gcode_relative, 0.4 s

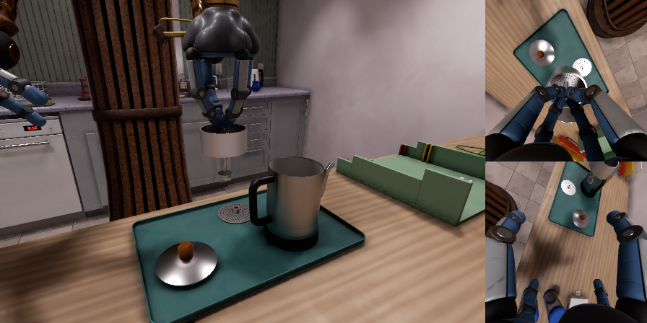R 659 -190 250, 8 62 -78, 96 -25 -10, 195, tips 0 -110 179, 109 0 179, 0 109 179, -109 0 179. L 677 177 265, 0 0 -100, -95 -32 0, 2, tips 0 11 178, 11 0 179, 0 -10 179, -11 0 178. Camera 1147 48 363, -88 31 -36, 33 94 0

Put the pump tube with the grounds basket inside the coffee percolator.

T1 G91 G1 X-0.1 Y0.1 Z0.1
T2 G91 G1 X9.7 Y21.7 Z14.1 A-0.4 B-0.1 C-0.5 S0.0
